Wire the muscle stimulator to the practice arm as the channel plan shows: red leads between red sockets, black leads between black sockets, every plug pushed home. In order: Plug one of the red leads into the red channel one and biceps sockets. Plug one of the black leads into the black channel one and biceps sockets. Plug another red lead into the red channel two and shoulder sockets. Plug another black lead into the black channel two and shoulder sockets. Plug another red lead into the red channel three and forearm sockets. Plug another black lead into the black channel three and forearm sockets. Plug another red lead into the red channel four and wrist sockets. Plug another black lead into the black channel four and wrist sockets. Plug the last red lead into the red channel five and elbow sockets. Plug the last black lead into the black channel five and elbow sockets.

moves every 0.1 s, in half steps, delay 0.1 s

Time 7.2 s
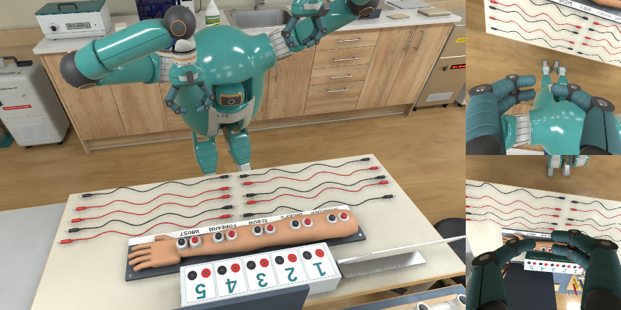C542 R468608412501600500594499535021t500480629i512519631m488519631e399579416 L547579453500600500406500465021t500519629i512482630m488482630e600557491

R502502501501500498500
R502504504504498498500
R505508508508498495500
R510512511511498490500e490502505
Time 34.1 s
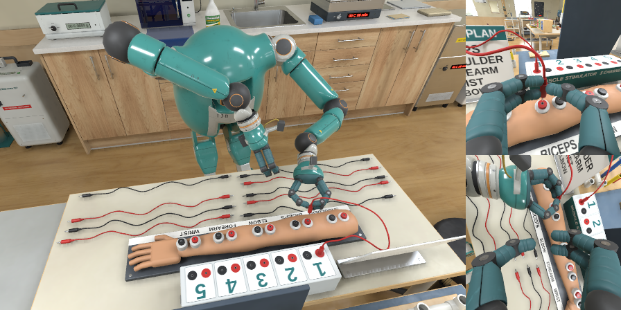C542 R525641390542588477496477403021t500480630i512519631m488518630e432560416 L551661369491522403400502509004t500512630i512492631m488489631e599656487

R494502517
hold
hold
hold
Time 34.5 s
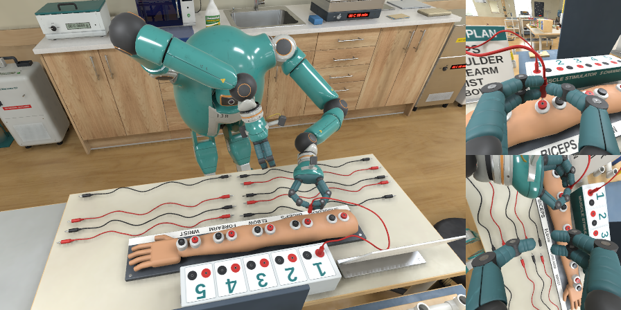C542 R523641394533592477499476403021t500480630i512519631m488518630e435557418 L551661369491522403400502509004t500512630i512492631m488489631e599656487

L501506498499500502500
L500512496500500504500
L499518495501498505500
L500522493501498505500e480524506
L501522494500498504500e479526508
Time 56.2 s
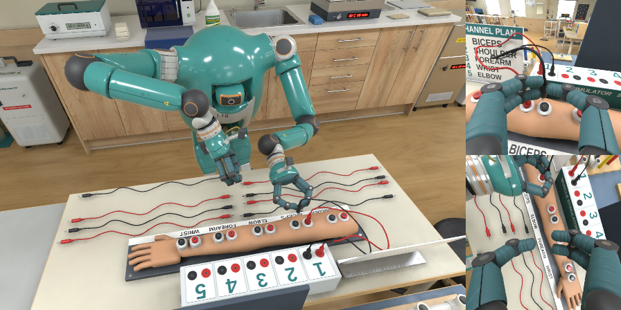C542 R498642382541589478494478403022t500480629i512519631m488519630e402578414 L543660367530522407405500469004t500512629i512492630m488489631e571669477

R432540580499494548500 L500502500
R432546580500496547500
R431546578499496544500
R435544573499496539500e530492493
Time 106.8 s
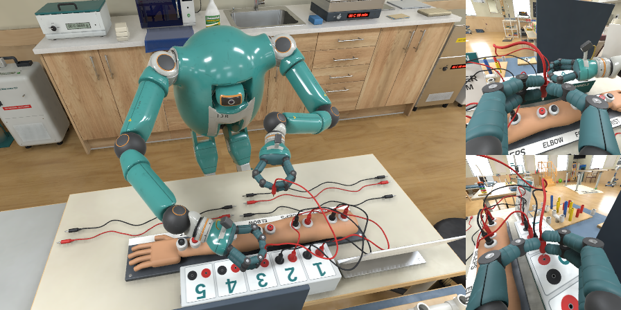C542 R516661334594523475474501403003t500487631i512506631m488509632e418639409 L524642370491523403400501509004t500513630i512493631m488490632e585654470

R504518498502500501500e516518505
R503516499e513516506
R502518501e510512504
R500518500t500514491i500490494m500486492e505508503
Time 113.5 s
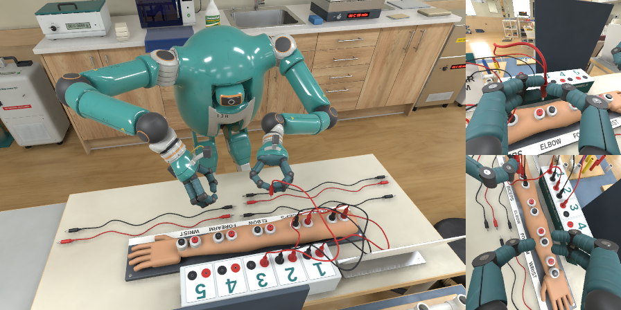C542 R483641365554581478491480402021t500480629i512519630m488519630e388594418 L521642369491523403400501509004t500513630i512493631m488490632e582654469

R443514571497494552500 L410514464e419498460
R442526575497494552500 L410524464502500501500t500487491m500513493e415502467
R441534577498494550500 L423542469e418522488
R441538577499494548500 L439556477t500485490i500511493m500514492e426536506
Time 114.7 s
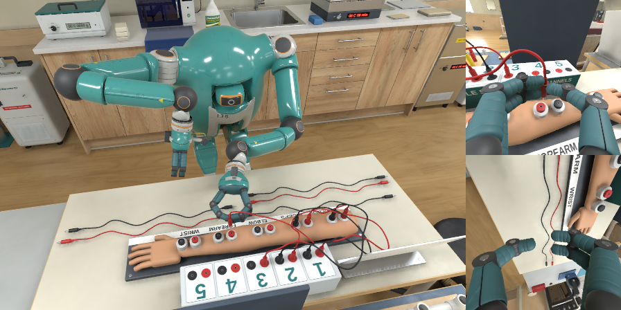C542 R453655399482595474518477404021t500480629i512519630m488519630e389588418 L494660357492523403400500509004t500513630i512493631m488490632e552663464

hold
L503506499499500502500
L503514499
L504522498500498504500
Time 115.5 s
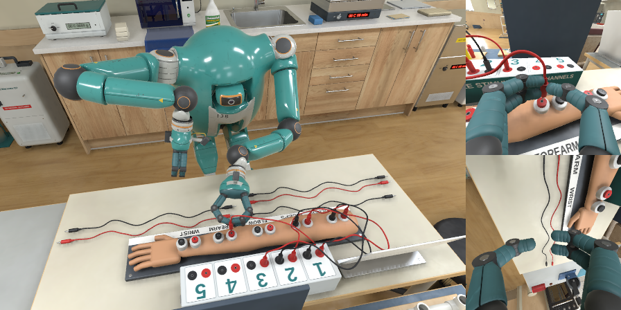C542 R453655399482595474518477404021t500480629i512519630m488519630e389588418 L495665357491522403400497508004t500513631i512493631m488490632e550667467

L500516500
L500516500
L500516500t500486491m500513493
R500500500 Lt500485490i500511493m500514492
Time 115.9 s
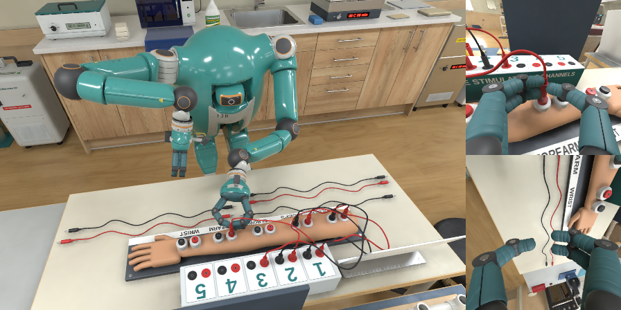C542 R453655399482595474518477404021t500480629i512519630m488519630e389588418 L495668357491521403400497508004t500513631i512493631m488490632e549668469

Lt500484489i500513492m500515491
Lt500483488m500516490
hold
L502508501t500481486i500515490m500518489
L502512501t500478483i500517488m500520486
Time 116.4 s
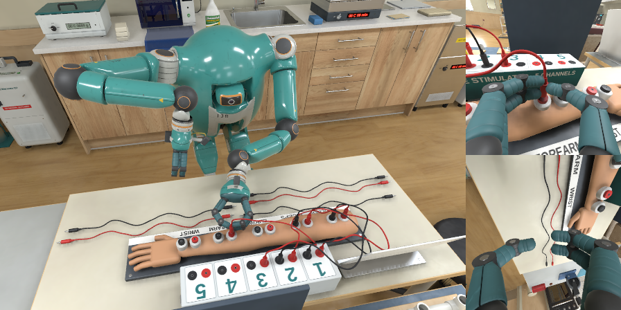C542 R453655399482595474518477404021t500480629i512519630m488519630e389588418 L495669357491521403400497508004t500512631i512493631m488490632e549669469

L503516499i500518488m500521486
L503524499
L503530499t500478482e488514512
L503536499e482518517
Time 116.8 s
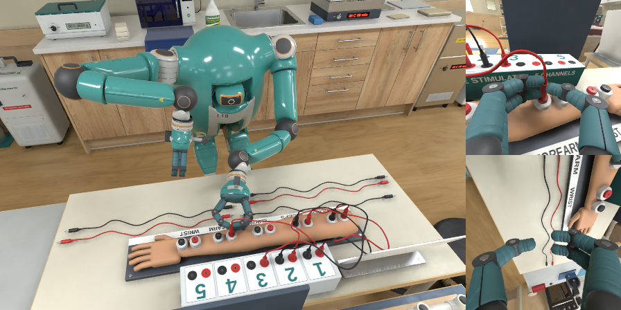C542 R453655399482595474518477404021t500480629i512519630m488519630e389588418 L495669357491520403400497509004t500512631i512493631m488490632e548669470

L503542499504498500500e483516516
L503536499e491510511
Le495508509
hold
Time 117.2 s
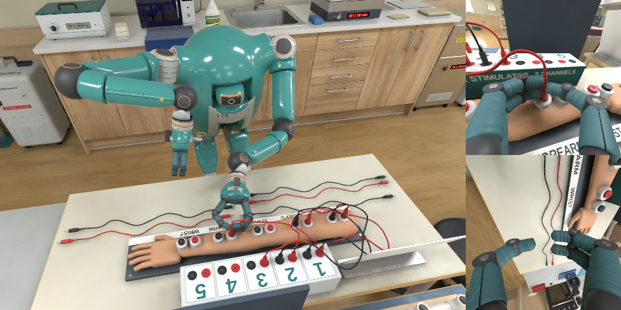C542 R453655399482595474518477404021t500480629i512519630m488519630e390588418 L495670357491520402400497509004t500512631i512493631m488490632e546671472

hold
L503528499504498500500
L502518501503498499500
L502508501502500501500
L500500500499500502500
L499498502
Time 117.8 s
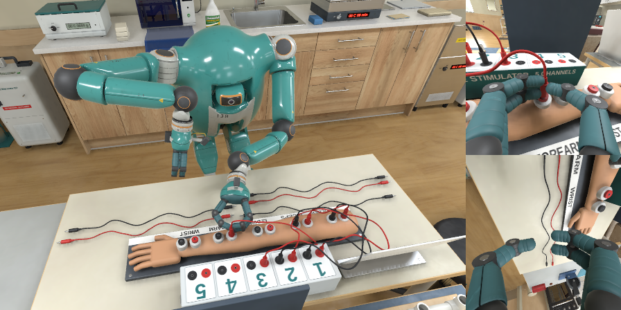C542 R453655399482595474518477404021t500480629i512519630m488519630e389588418 L495670357491520402400497509004t500512631i512494631m488490632e546671472

hold
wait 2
Lt500480484i500516488m500519487
Lt500490491i500505494m500509493
Lt500502497i500493498m500496497
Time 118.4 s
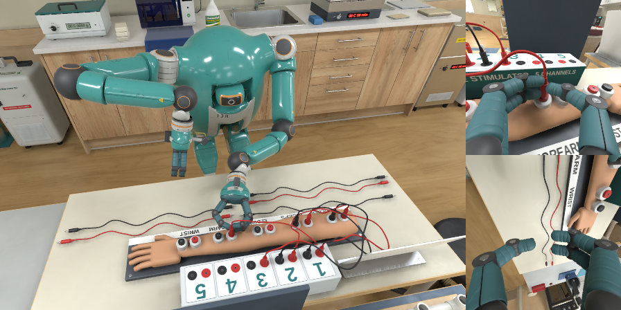C542 R453655399482595474518477404021t500480629i512519630m488519630e389588418 L495670357491520402400497508004t500512631i512493631m488490632e546672472

Lt500508500i500488499m500491498
Lt500509501i500487500m500491499
Lt500507501i500492501
L503504499t500502500m500498501
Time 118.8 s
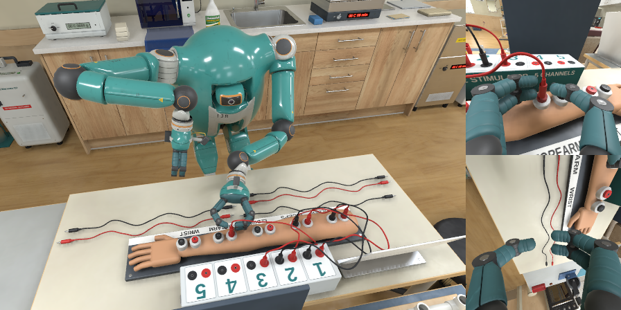C542 R453655399482595474518477404021t500480629i512519630m488519630e389588418 L494669357491519402400496509020t500519630i512482630m488482630e545671472

hold
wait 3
L501498503i500501500
L500482507
L501460510
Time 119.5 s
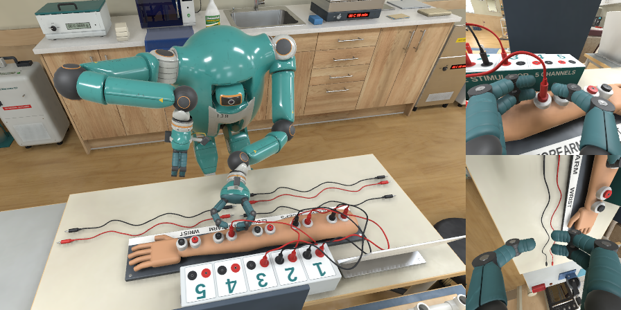C542 R453655399482595474518477404021t500480629i512519630m488519630e389588418 L495670357491519402400496508022t500520630i512481630m488482631e546672472

L508436514501502498500e523486486
L520420517505502496500e540478477
L540420522508506491500e557472476
L565430532514510485500e580466483
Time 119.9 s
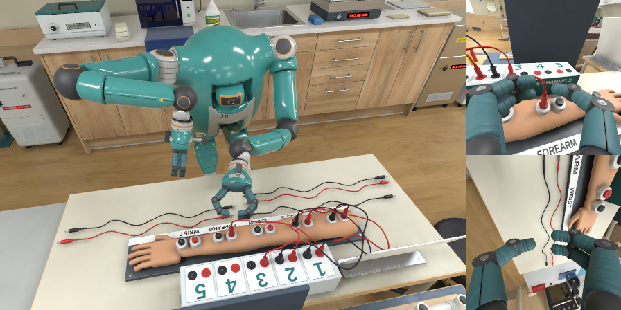C542 R453655399482595474518477404021t500480629i512519630m488519630e389588418 L497657360490521403400498509021t500520630i512482630m488482631e550669470

R508500502 L583440541517514480500e601460489
R521502504 L593452547519516476500e608454496
R547502508 L599466549523516474500e611450507
R575500511 L604474549523518474500e610442516
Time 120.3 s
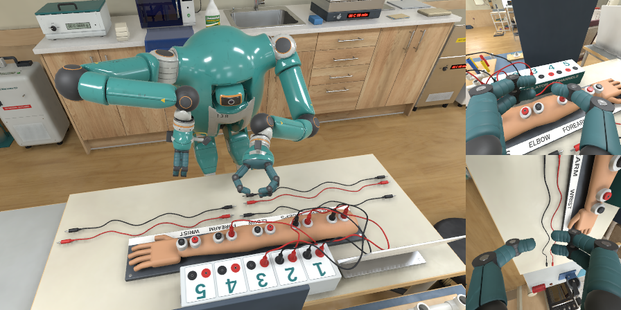C542 R455655399482595474518477404021t500480629i512519630m488519630e391589416 L513645369486534407402510519021t500520630i512482630m488482631e570661467

R597500514 L607488551526520473500e605442527
R609500517 L609496552527520472500e599442534
R615500519 L606496553525520471500e589440538
R617502520 L604500552527520472500e581440545
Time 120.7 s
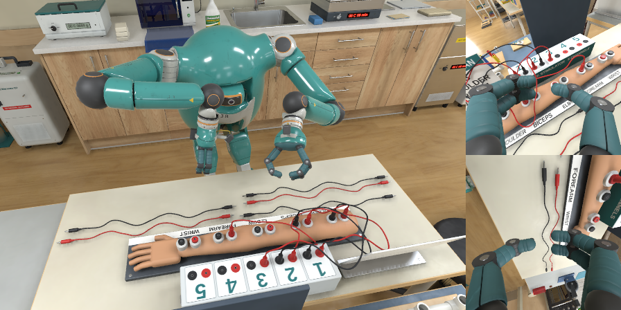C542 R474655403482595474518478404021t500480629i512519630m488519630e411589407 L535641380482553417409524535021t500520630i512482630m488482631e593649473

R617502520 L604500552527518472500
R616500517500500500500 L604498552525518471500
R616502517 L604500552528520470500
R617500520e615504514 L604498552527520472500
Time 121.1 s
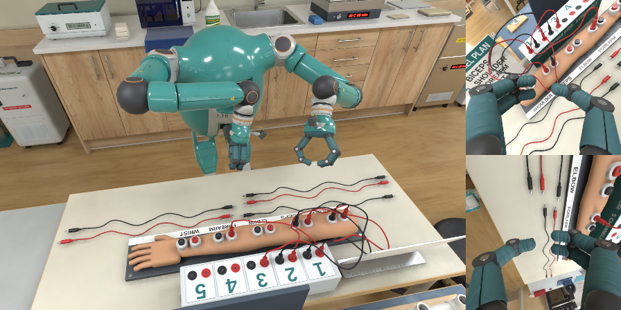C542 R499655407481595475518478404021t500480629i512519630m488519630e438591403 L558642392485571431422535552021t500520630i512482630m488482631e608637483

R617500520e612502524 L604500552525520471500
R615502519e610504532 L604504552524518472500
R615500519 L603508551523516474500
R615502519 L603518551523516474500
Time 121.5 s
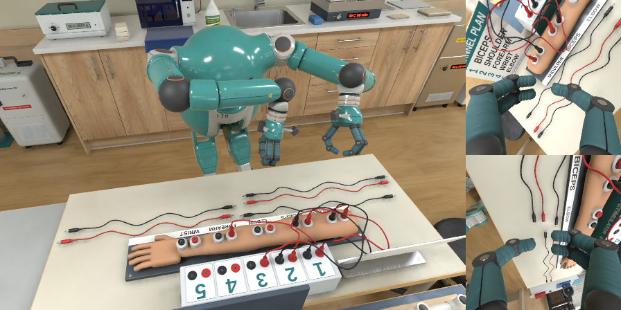C542 R524655411481595475518478404021t500480629i512519630m488519630e463592408 L580642404493584447438538569021t500520630i512482630m488482631e617626494

R613498518 L603520551522516476500
R606500515 L600522552521516478500
R586500513 L600524552519514476500
R559500508 L601524550519514476500
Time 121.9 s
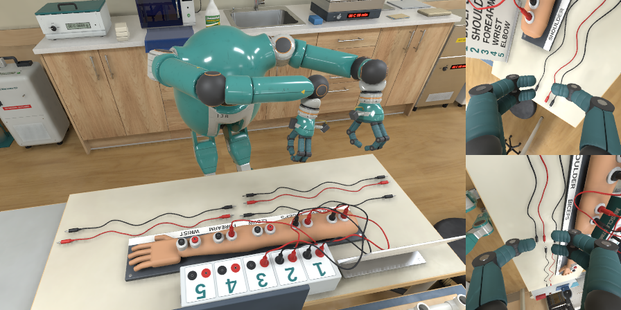C542 R548655416481595475518479404021t500480629i512519630m488519630e485595421 L602646416503592461454536581021t500520630i512482630m488482631e622620505

R531500503 L601524550519514476500
R512500500 L600524552521516478500
L596524549520514479500
L591522546517512480500
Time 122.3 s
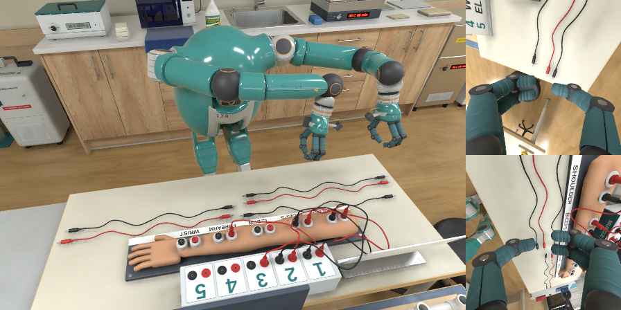C542 R556655417481595475518478404021t500480629i512519630m488519630e493597428 L624651427515595474469530590021t500520630i512482630m488482631e624616514

L573518538513512482500
L550512526510508487500
L528506515507504493500
L510504506
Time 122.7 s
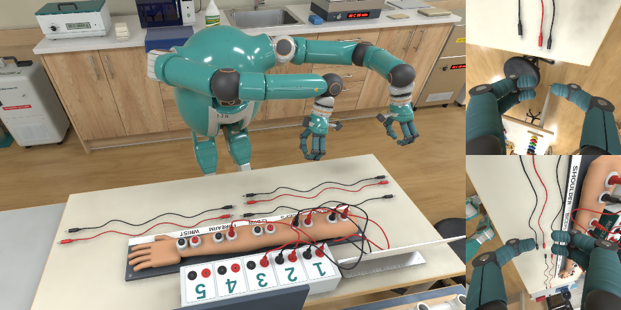C542 R557655417482595475518478404021t500480629i512519630m488519630e492597428 L640655436525595482480523595021t500520630i512482630m488482631e625613520

hold
hold
hold
B500499500
B499494499
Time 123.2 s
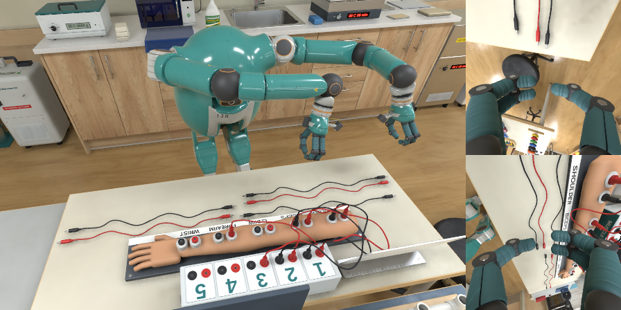C542 R556655417482595475518478404021t500480629i512519630m488519630e492597428 L642655436526595483481522596021t500520630i512482630m488482631e625613520

B498488498
B497481497
B496476497
L498498499 B495471496
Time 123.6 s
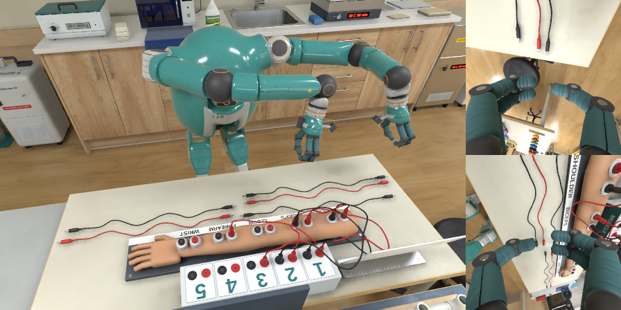C542 R550655416481595475518478404021t500480629i512519630m488519630e487597427 L635656434526595483481522596021t500520630i512482630m488482631e620613519

B495468496
B494466495
B494465495
B494465495
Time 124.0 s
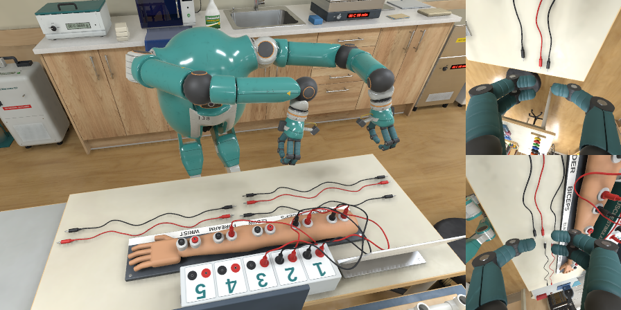C542 R535655412481595475517478404021t500480629i512519630m488519630e473597424 L620655429526595483482522596021t500520630i512482630m488482631e607613514

B495466496
B495469496
B495473496
B496478497
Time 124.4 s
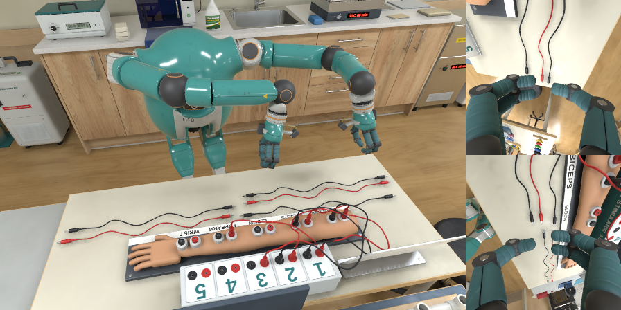C542 R519655408481595476515478404021t500480629i512519630m488519630e457597421 L605655425526595482484522596021t500520630i512482630m488482631e593613510

B497483498
B499489498
hold
hold
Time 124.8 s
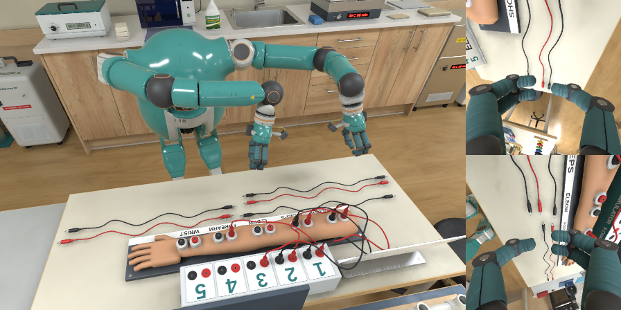C542 R512655407481595476515478403021t500480629i512519630m488519630e449597420 L597655423526595482484522596021t500520630i512482630m488482631e585613507

hold
hold
hold
hold
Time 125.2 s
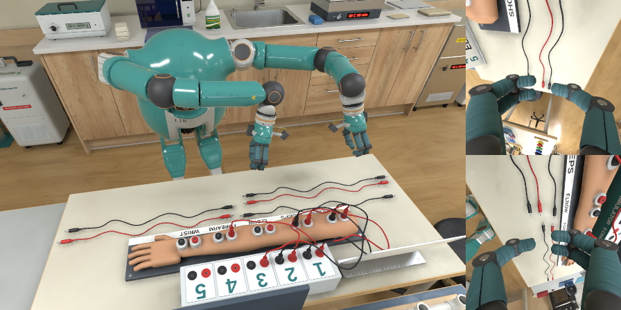C542 R512655407481595476515478403021t500480629i512519630m488519630e449597420 L598655423525595482484522596021t500520630i512482630m488482631e585613507

hold
hold
R500512500 L512508503
R500528500 L528518503
R502552501 L554536507
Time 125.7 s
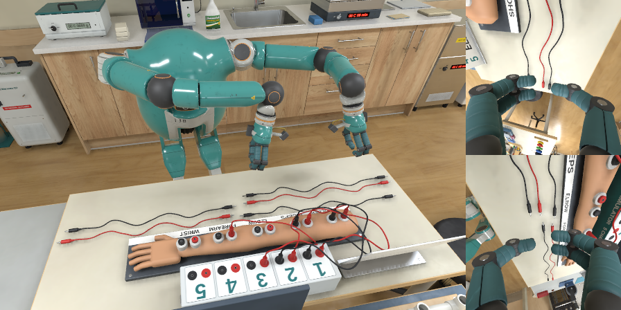C542 R512656407481595476515478403021t500480629i512519630m488519630e449597420 L599656423525595482484522596021t500520630i512482630m488482631e585613507

R502570501 L575550511
R502578501498500499500 L589560512
R502576501 L595564513
R502560501 L593562512
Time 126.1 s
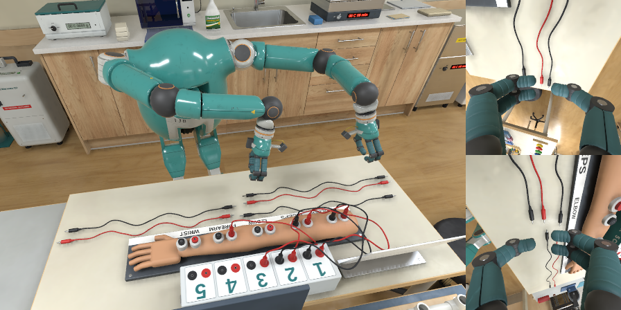C542 R512670407481595475514478404021t500480629i512519630m488519630e449605420 L614666425525595482484522596021t500520630i512482630m488482631e585616509

R500536500 L584556512
R501516498 L560540509
R500506500 L537526504
L518510502
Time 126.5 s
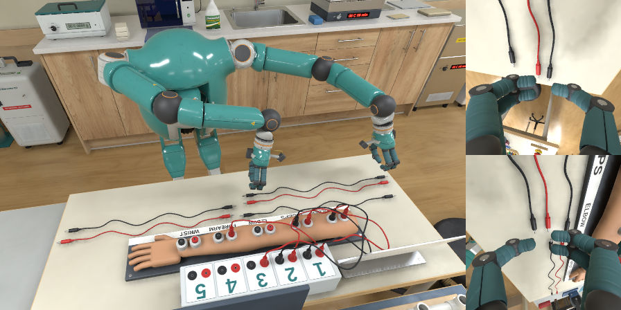C542 R513679407481595475514477404021t500480629i512519630m488519630e450611420 L631677427525595482484522596021t500520630i512482630m488482631e584622505

hold
hold
L500500500
L500502500
R500508500500498500500 L500514500
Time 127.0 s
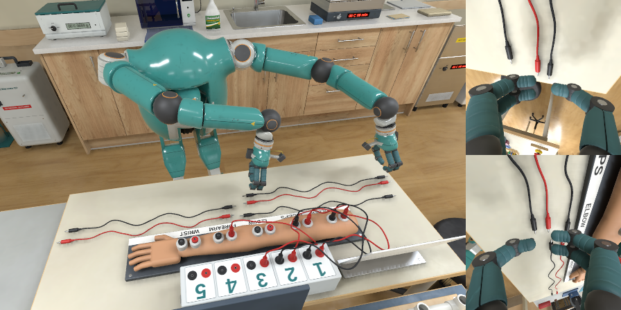C542 R513679407481595475514477404021t500480629i512519630m488519630e450611420 L633679428525595482484523596021t500520630i512482630m488482631e584623505

R499520502e503504502 L500528500
R500536504500498500500 L502546501
R501544505500498500500 L500556500501500498500
R501548505500496500500 L499552502
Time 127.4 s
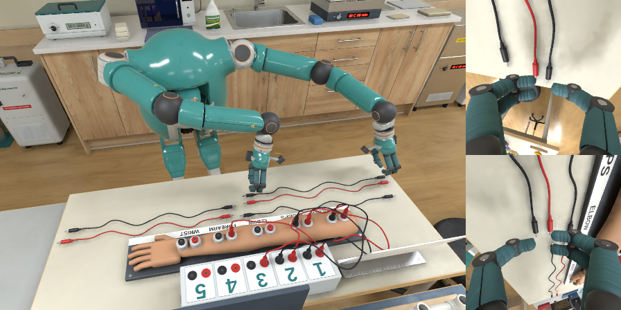C542 R513683407481595475515477404021t500480629i512519630m488519630e450612421 L634684428525595482484523596021t500520630i512482630m488482631e583625504

R500542504 L500538500
R501534503 L499524502
R501526503 L497516501
R502516501
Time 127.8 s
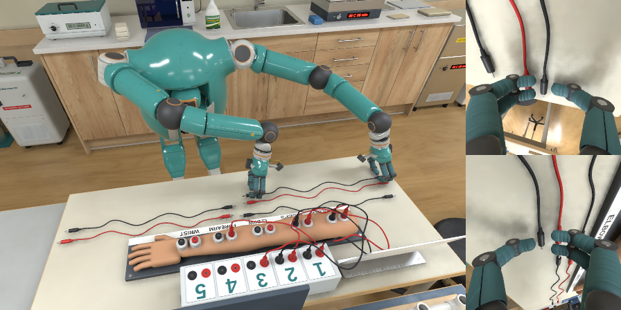C542 R513692408482595474517477404021t500480629i512519630m488519630e451618422 L633693428526595482484522596021t500520630i512482630m488482631e582629503

R500510500
Li500499501
R500502500
hold
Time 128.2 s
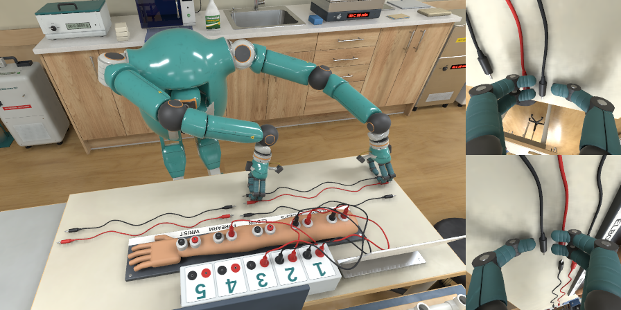C542 R513694409482595474517477404021t500480629i512519630m488519630e451619423 L633693428526595482484522596021t500519629i512482630m488482631e582630503

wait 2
R501502498 L501504498
R499504497 L501506498
R498506499t500504500i500495500m500495500 Lt500496501i500505500m500506500
L501506498t500496501
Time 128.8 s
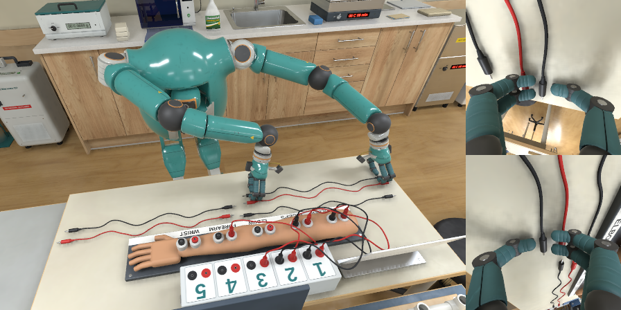C542 R513694409482595474517477404021t500481629i512519630m488519630e451619423 L633694428526595482484522596020t500519629i512482631m488482631e582630503

Rt500504501i500495500m500495500 Lt500496501i500505500
R500504496t500503501i500495500m500495500 Lt500497501i500505500m500506500
Rt500503500i500495500m500495500 Li500505500m500506500
Rt500503500i500495500m500495500 Lt500497500i500505499m500506499
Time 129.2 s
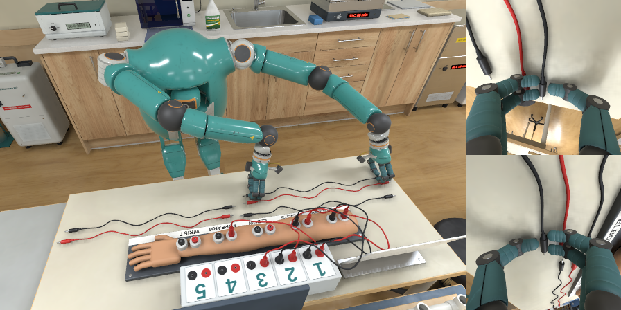C542 R513695409482595475517478404009t500485629i512512631m488512631e451620423 L633694428526595483485522596008t500514629i512488631m488489631e582630503

R501504498t500504500i500495500m500495500 Lt500499500i500505499m500500499
Ri500495500m500495500 L501506498t500502500i500505500
R501504498t500499500i500499500m500499499 L501508498t500498499i500502499m500504498
R499508497t500506497i500495497m500493497 Lt500492496i500506496m500509496
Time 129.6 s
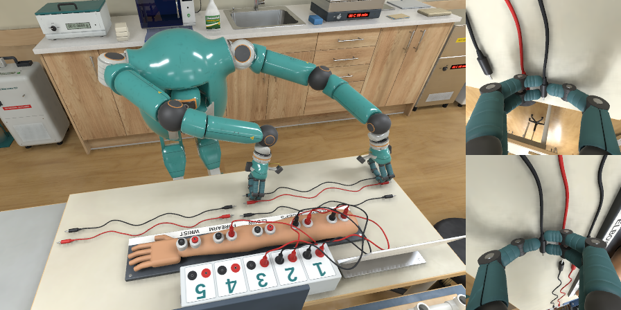C542 R513695409482595475517478404005t500487630i512508631m488510632e451620423 L633694427526595482485522596006t500514629i512492631m488490631e582630503

Rt500512492i500490493m500489493 L500508500t500486492i500510493m500513493
Rt500516490i500487492m500486491 L503510499t500485491i500511492m500514492
Li500512492
R499508497 Lm500515492
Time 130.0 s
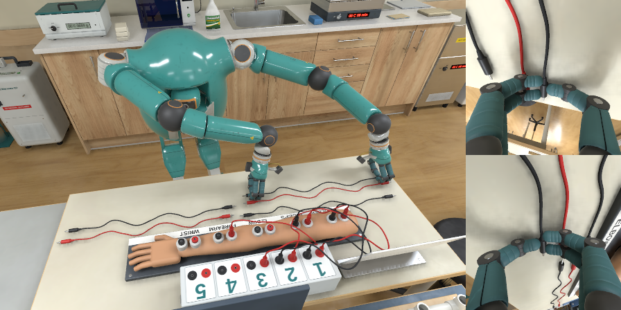C542 R513695408482595474517477404004t500487629i512507630m488510631e451620423 L634694427526595482485522596005t500513628i512491631m488490631e582630503

R499510497
hold
hold
R499508497
L503512499
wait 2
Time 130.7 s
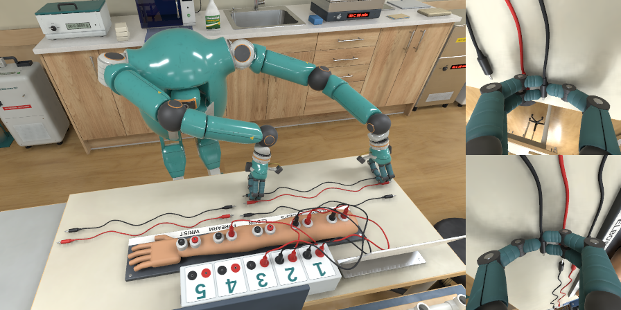C542 R513695408482595474517477404004t500487629i512507630m488510631e451620423 L634694427526595482485522596005t500513628i512491631m488490631e582630503

R501500498 L500502500
R501490498 L500490500
R500468496501500498500 L497466498498496503500
R499444495501500494500 L489440495493494503500
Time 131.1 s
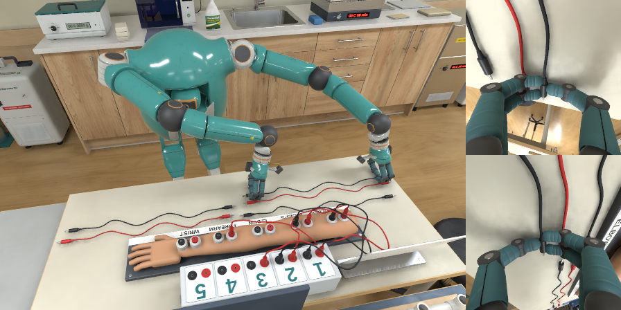C542 R513694408482595475517478404004t500487629i512507630m488510631e451619423 L634694427526595483485522596005t500513629i512492631m488490631e582630503

R497424486501502487500 L476420490488490509500
R496410479501502479500 L466412486484486514500
R495400469501504475500e443438451 L459404479478482517500
R495394466502504471500e437438454 L452400475474478519500
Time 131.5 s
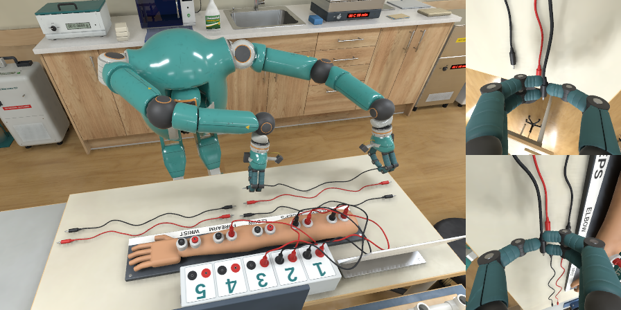C542 R513679405491596475514477404004t500487629i512507630m488510631e444611415 L629678425522595476476529593005t500513629i512492631m488490631e584623507

R495392466503504469500e433448459 L449398476475476522500
R494392464504502467500e435456465 L449398476475478522500
R494404456504502467500e433466468 L444408473473478521500
R494416449503504464500 L441414471472476523500t500486491m500515490
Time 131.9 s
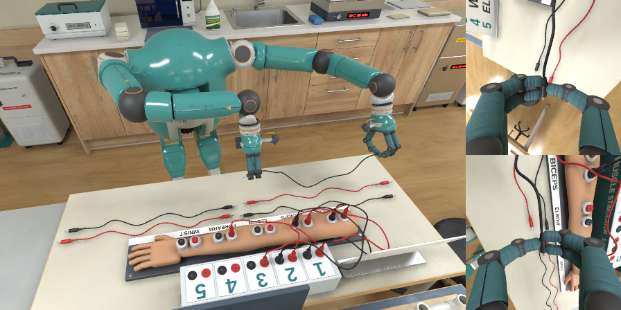C542 R512656398512597477506476403004t500487629i512507630m488510631e430599406 L618656420513591462457540581005t500513629i512492631m488490631e585616512

R492444436503506460500 L428440465471476524500e501484522
R490466424503506453500 L416460461469474523500
R489488414502504450500 L403484455468472525500
R489500407503504448500 L396496451467472527500
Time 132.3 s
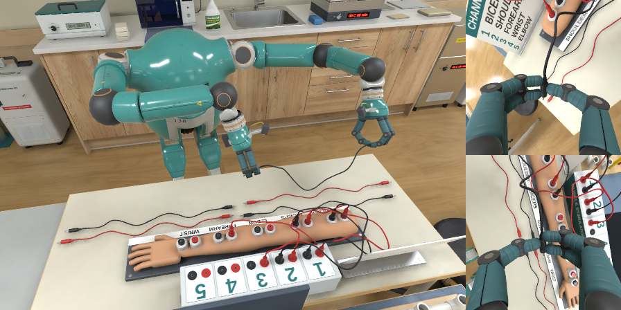C542 R511642385540589478495478403004t500487629i512507630m488510631e414598400 L603642412508583445436547561005t500513629i512492631m488490631e585612516

R491506403505506447500 L393502449467472527500
R491506403505506447500 L393502449465472526500
R490506405502506447500e448566501 L393504449465472526500
R490508405502506447500 L392504450467472527500
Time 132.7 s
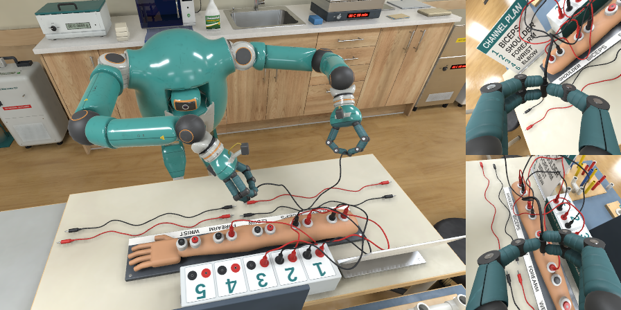C542 R510641364570569479484486402004t500487629i512507630m488510631e398613396 L580641401507568427418545535005t500513629i512492631m488490631e585619516

R492518409502504450500 L392504450467472527500
R494534414502504454500 L393504449467472527500
R494550421501504461500 L394502447467470527500
R494564433500504469500 L394502447465470526500
